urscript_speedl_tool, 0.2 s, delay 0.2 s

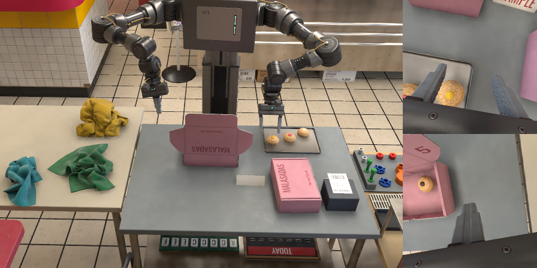R -186 1101 1559, 16 94 -31, -99 16 -1, 0. L 316 1204 1552, -2 86 -50, -100 0 5, 69. Camera 2092, 0 62 78, 100 0 0

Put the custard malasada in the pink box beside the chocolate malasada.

speedl(in_tool([0.000, 0.000, 0.000, 0.00, 0.00, 0.00]), a=5) # right
rq_move(255) # right
speedl(in_tool([-0.041, -0.017, 0.005, 0.00, 0.00, 0.00]), a=5) # left
rq_move(96) # left
